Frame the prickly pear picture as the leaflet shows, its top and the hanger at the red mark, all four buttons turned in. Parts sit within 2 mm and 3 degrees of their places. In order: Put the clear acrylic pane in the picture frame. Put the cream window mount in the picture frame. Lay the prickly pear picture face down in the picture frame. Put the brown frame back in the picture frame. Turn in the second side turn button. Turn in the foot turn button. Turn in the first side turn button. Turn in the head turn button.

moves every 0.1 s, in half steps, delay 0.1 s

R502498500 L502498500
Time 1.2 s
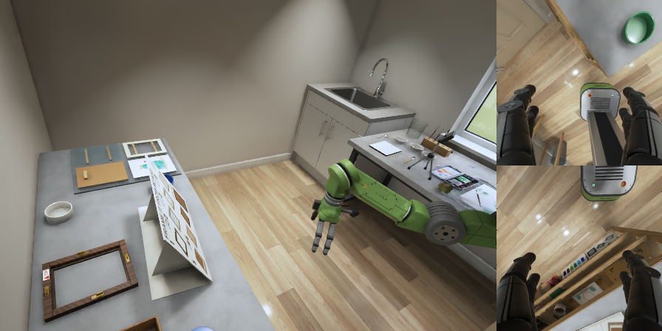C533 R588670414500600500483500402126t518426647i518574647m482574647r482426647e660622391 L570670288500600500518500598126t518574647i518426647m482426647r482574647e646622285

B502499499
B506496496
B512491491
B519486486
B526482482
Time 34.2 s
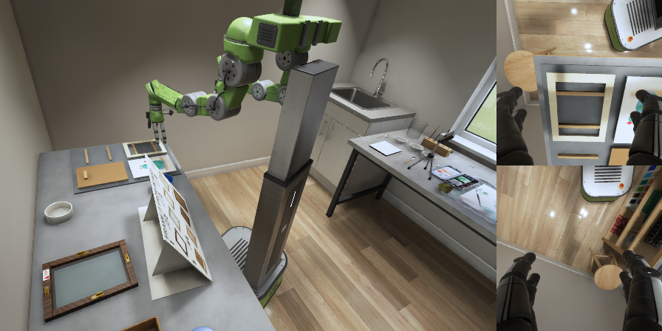C533 R482661648500600500443500418126t518426647i518574647m482574647r482426647e538612596 L404688581500600500549500413126t518588637i518412637m482412637r482588638e462616530

hold
hold
hold
L503518497
L503538497499500498500
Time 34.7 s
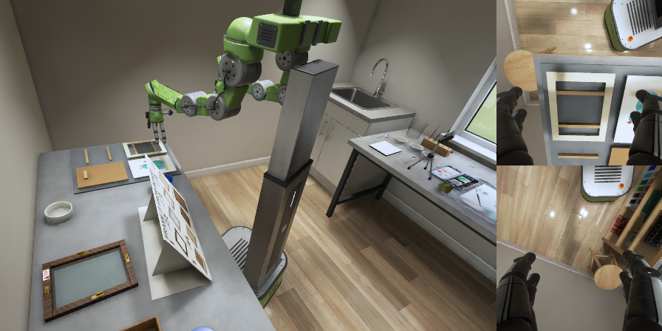C533 R482661648500600500443500418126t518426647i518574647m482574647r482426647e538612596 L403688581500600500549501413126t518588637i518412637m482412637r482588638e462616530

Re497498503 L503554497501500497500e490514506
L501558497
L504556494502500499500
L501540497502500499500
L503532497
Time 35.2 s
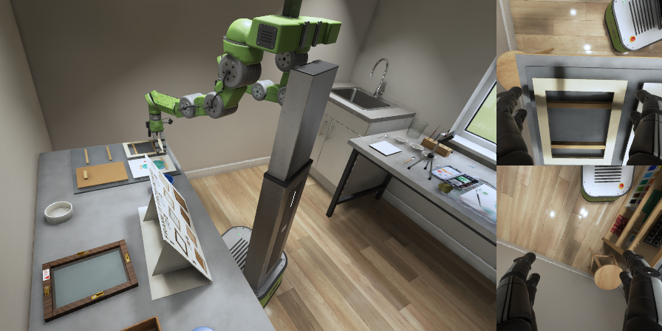C533 R482661648500600500443500418126t518426647i518574647m482574647r482426647e538612596 L404703580502600501549500413126t518588637i518412637m482412637r482588638e460618531

L503522497
L503512497
hold
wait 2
Lt500495504i500504504m500505504r500492505
Lt500489507i500510507m500511507r500487508
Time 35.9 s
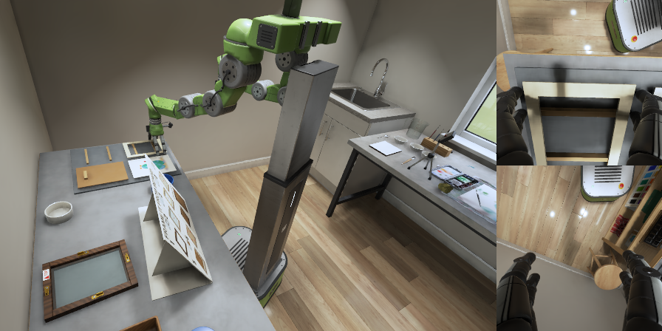C533 R482661648500600500443500418126t518426647i518574647m482574647r482426647e538612596 L404707580502600501549500413126t518588637i518412637m482412637r482588638e459619532

Lt500489507i500512507m500512507r500493504
Lt500496503i500507504m500506504r500493504
Lt500497501i500508504m500507503r500490504
Lt500486505i500524508m500523508r500474509
Lt500475507i500541510m500540510r500457510
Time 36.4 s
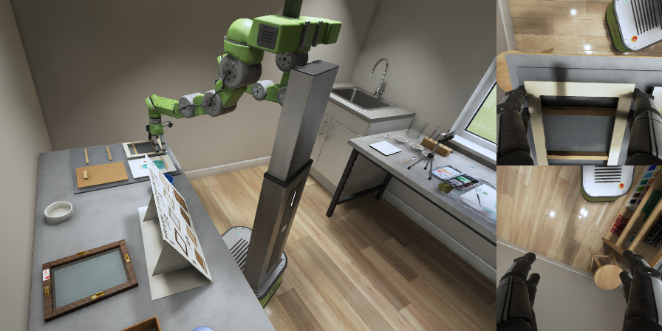C533 R482661648500600500443500418126t518426647i518574647m482574647r482426647e537612596 L404706580502600501549500413126t518582642i518418642m482417642r482582642e458619532

Lt500472507i500545509m500544509r500453509
Lr500453509
Lt500473507
hold
hold
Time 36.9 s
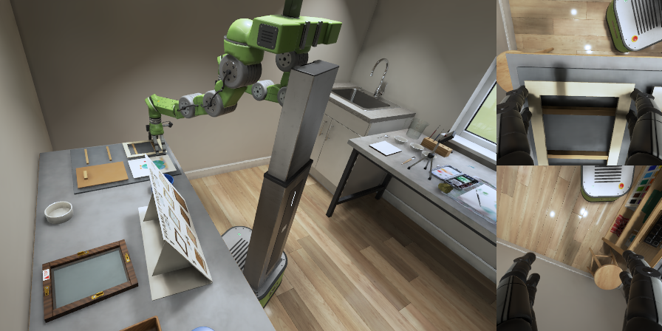C533 R482661648500600500443500418126t518426647i518574647m482574647r482426647e537612596 L404706580502600501549500413126t518580642i518419643m482419642r482581642e459619532

hold
L503478497
L502452495
L498426479
L497420456
L492434419
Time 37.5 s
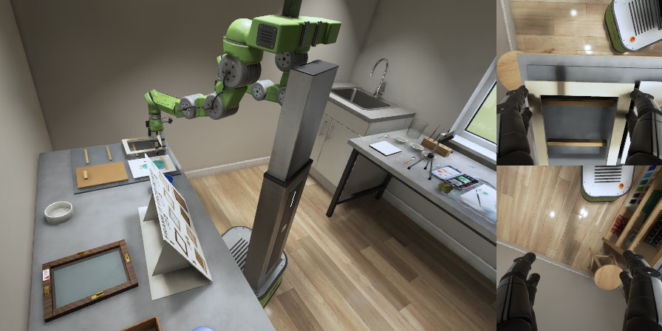C533 R482661648500600500443500418126t518426647i518574647m482574647r482426647e537612596 L403698579502600501549500413126t518580643i518419643m482419642r482580643e461619529

L488460388
L486480374497498499500
L485488372
L484490370
L486490369
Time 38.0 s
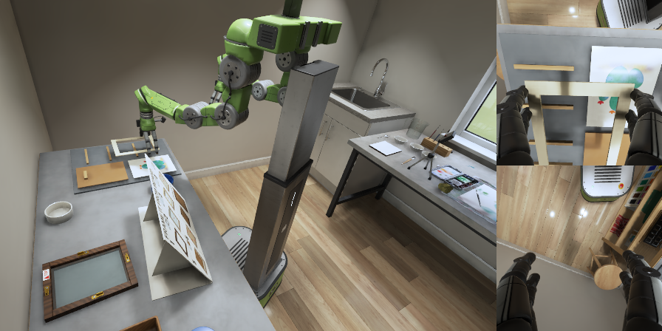C533 R482660647500600500443500418126t518426647i518574647m482574647r482426647e537612596 L400688552501600501550501413126t518580643i518419643m482419642r482580643e467622514

L485488372
L485490372498498501500
L484492370
L483492371
L481494371
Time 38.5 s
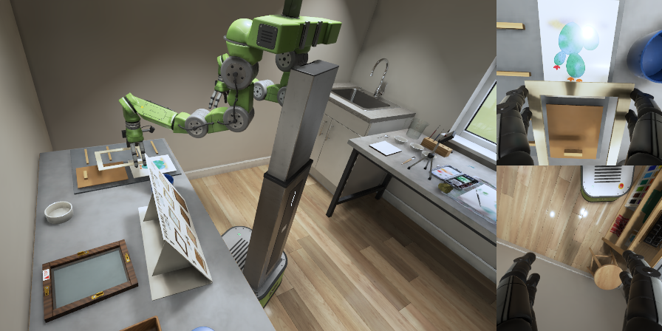C533 R482661648500600500443500418126t518426647i518574647m482574647r482426647e537612596 L396685519501600502550501414126t518580643i518419643m482419642r482580643e471624501

L479494372t500472508m500542509
L477496373496498502500
L477496373
L478496375
L478494375
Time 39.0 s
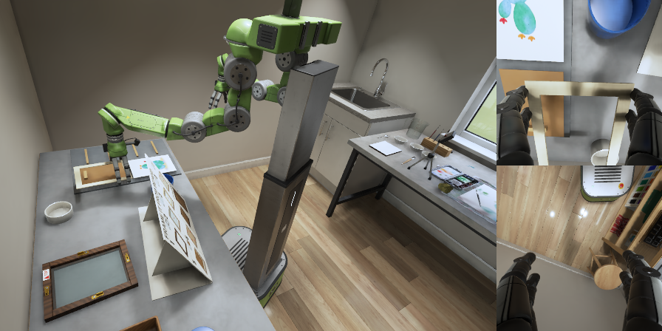C533 R482661648500600500443500418126t518426647i518574647m482574647r482426647e537612596 L390685486501600501551500414126t518580643i518419643m482419642r482580643e466623491

L480494374
L483496373498498501500
L495498374500498500500
L512498374499498498500
L536498379499500498500
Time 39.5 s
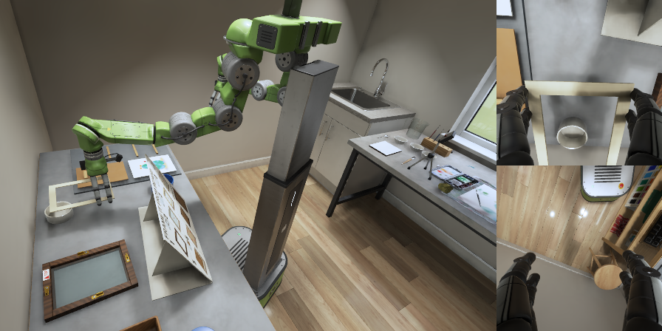C533 R482661647500600500443500418126t518426647i518574647m482574647r482426647e537612596 L385684453502600501552500414126t518580643i518419643m482419642r482580643e457619477

L553498384501500497500
L567500390502498495500
L573500394502498495500
L576502397502500495500
L573500396502500495500
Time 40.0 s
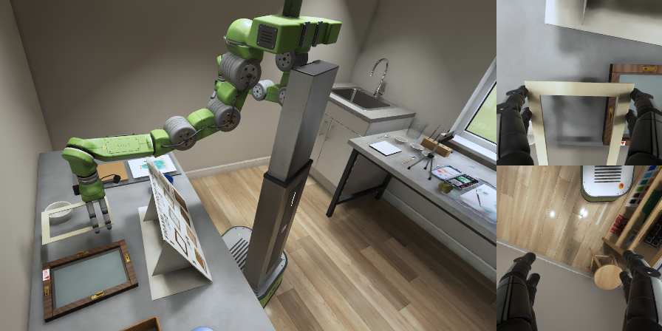C533 R482660647500600500443500418126t518426647i518574647m482574647r482426647e537612596 L398685423506600504552501415126t518580643i518419643m482419642r482580643e459617463

L573502396501498493500
L571504396501498493500
L565510408502500495500
L553520426501500497500
L537532454499500498500
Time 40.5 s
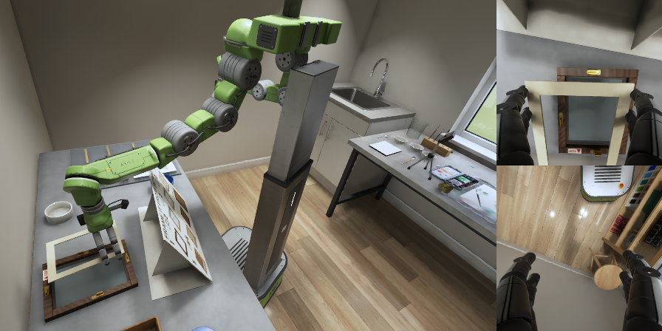C533 R482660647500600500443500418126t518426647i518574647m482574647r482426647e537612596 L416686397511599507553501415126t518580643i518419643m482419642r482580643e462613448

L519540477
L506538493
L503532501t500471508i500543509m500541509
L501518502
hold
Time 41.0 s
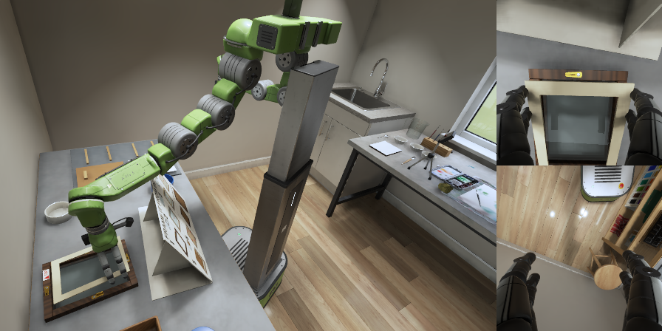C533 R482661647500600500443500418126t518426647i518574647m482574647r482426647e537612596 L421696390512599508553500415126t518580643i518419643m482419642r482580643e461612442

hold
hold
hold
hold
hold
hold
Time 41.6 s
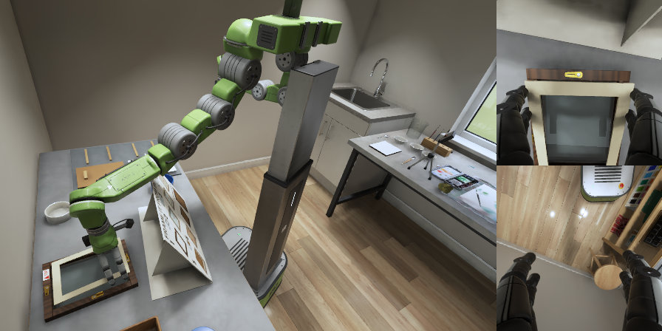C533 R482661647500600500443500418126t518426647i518574647m482574647r482426647e537612596 L421697390512599507553500415126t518580643i518419643m482419642r482580643e461612442

hold
Re500498500 L504496505e502510504
hold
hold
L504498500
hold
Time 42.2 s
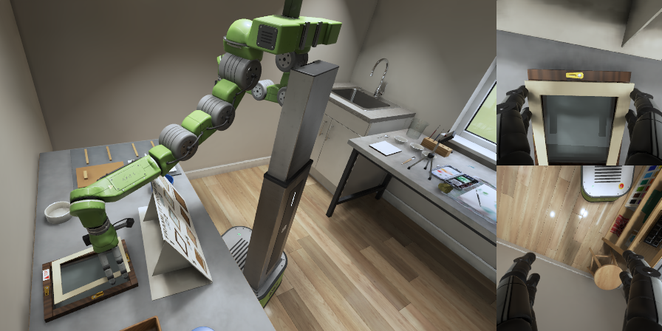C533 R482661647500600500443500418126t518426647i518574647m482574647r482426647e537612596 L421697390512599507553500415126t518580643i518419643m482419642r482580643e462614443

R503500501
R503506501e500498500 L503506501e497508499
R503516501 L503516501e497518499
R504520498 L503518501e497520499
Re498530501 Le498512496
R503500501
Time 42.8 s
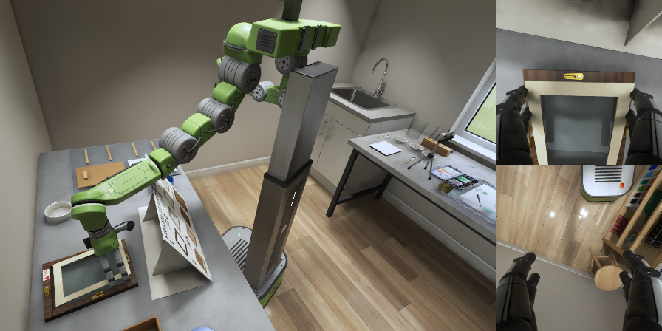C533 R482664647500600500443500418126t518426647i518574647m482574647r482426647e537613596 L421700390512599507553500415126t518580643i518419643m482419642r482580643e462617443

hold
hold
hold
L503486501502500499500
L500476500
L497476499501500497500
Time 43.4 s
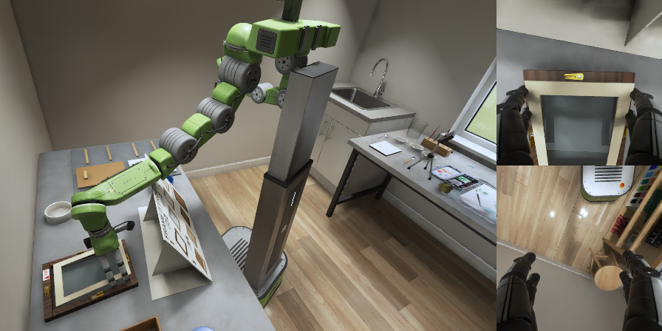C533 R482664647500600500443500418126t518426647i518574647m482574647r482426647e537616596 L421699390512599508553500415126t518580643i518419643m482419642r482580643e462617443

L500486500503500497500
L500490500
hold
L503498501t500470508i500542509m500540509
hold
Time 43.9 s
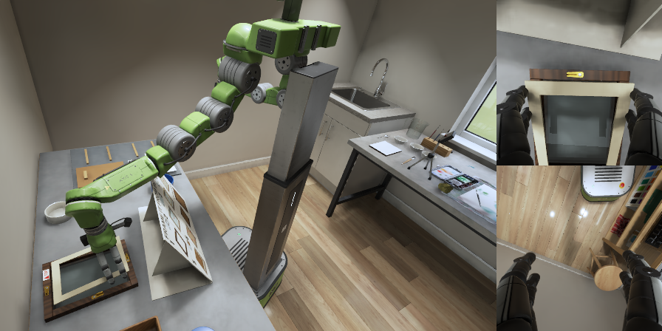C533 R482664647500600500443500418126t518426647i518574647m482574647r482426647e537616596 L421696390514599509553500415126t518580643i518419643m482419642r482580643e460614441

R503500501
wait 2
L503506501
L502514499
L502520499
L502520499498500501500
L500516500
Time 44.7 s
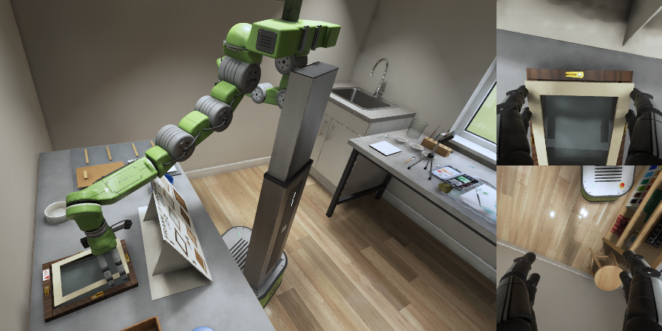C533 R482664647500600500443500418126t518426647i518574647m482574647r482426647e537616596 L420699390514599509553501415126t518580643i518419643m482419642r482580643e460613440

L497510499
L497506497499500503500
L498502496
hold
L502498499
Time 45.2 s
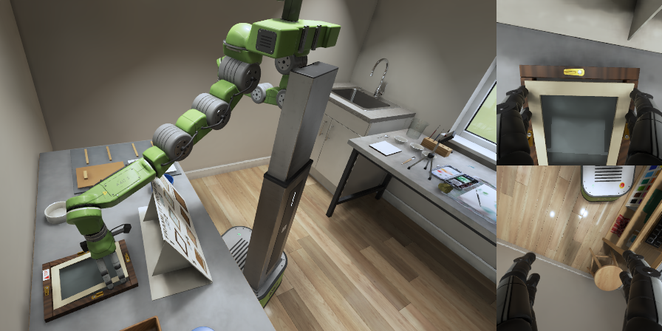C533 R482664647500600500443500418126t518426647i518574647m482574647r482426647e537616596 L420702389513599508553500415126t518580643i518419643m482419642r482580643e458612439

hold
hold
hold
Lt500485505i500521507m500520507r500477508
Lt499500500i500500501m500500501r500500501
Lt500501499i500499499m500499499r500501499
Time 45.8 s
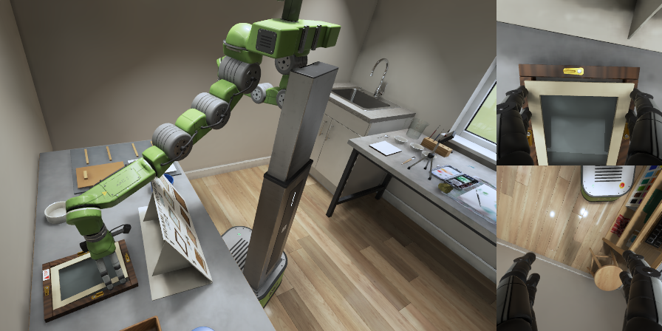C533 R482664647500600500443500418126t518426647i518574647m482574647r482426647e537616596 L419702389513599508553500415126t518580643i518419642m482418642r482581643e458611439

Lt500502499i500499499m500499499r500501499
Lt500502499i500499499m500499499r500501499
Lt500502499i500498499m500498499r500502499
Lt500505496i500495496m500495496r500505496
Lt500504497i500497497m500496497
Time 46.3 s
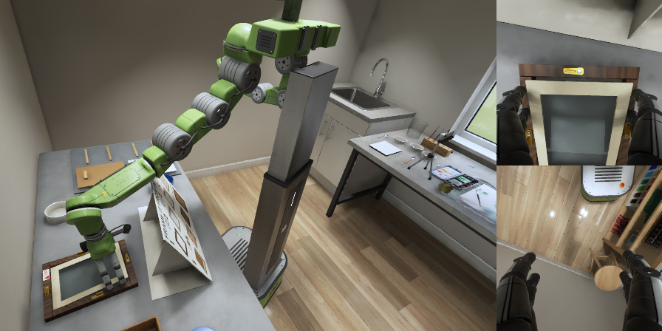C533 R482664647500600500443500418126t518426647i518574647m482574647r482426647e537616596 L419702389513599508553500415126t518584641i518415640m482415640r482584641e458612439

Li500499498m500499498r500502498
Lm500501500
Li500500501m500501501
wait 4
Rt500498499i500502499m500502499r500498499
Rt500491495i500509495m500509495r500491495
Rt500482488i500519489m500519489r500481489
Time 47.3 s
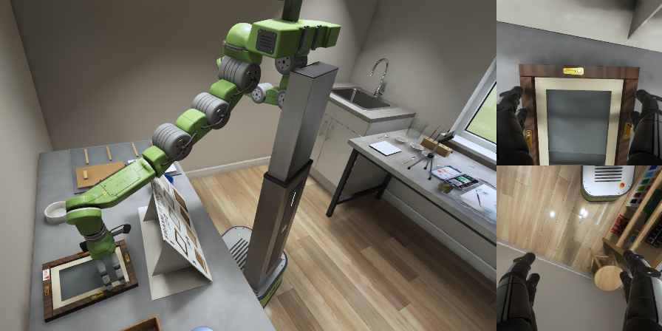C533 R482664647500600500443500418126t518425646i518575646m482575646r482425646e537616596 L419702389513599508553500415126t518588638i518413639m482413639r482587638e458612439

Rt500477484i500524485m500524485r500476485
Rt500481485i500520486m500520486r500480486
Rt500490491r500488491
hold
hold
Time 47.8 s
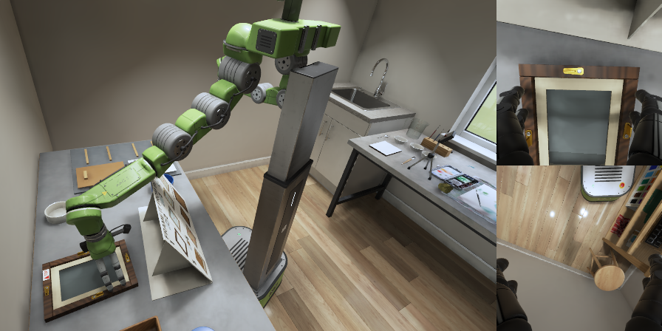C533 R482664647500600500443500418126t518399627i518601630m482601630r482398629e537616596 L419702389513599508553500415126t518588638i518413639m482413639r482587638e458612439

hold
R485504485500494500500t500506505i500493504m500493504r500506504 L503472501
R466510465500486500500t500511510i500488508m500488508r500512508 L501442502
R447516446500478500500t500512509i500494503m500494503r500513508 L493414503496498506500
R434518436501474502500t500507505i500496503m500496503r500504502 L482398508492500512500e520514533
R425522425499470503500t500503502i500497502m500497502r500502501 L466394527491500515500e516516543
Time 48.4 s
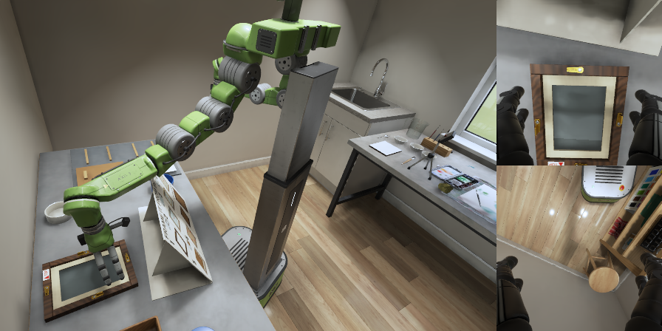C533 R475666641501600500450500413126t518409636i518592635m482592635r482408635e535617594 L418692389511599507553500415126t518588638i518413639m482413639r482587638e461614442

R419526421499468503500i500496502m500496502r500504502 L452400551492500516500
R418532417498468501500t500504502i500490505m500490505r500512506 L444418580494500511500
R418536419501468502500t500501500i500499501m500499501r500502501 L444436599
R419540421499468503500t500499499r500498499 L450452614
R422544422499470503500t500498499 L460462621
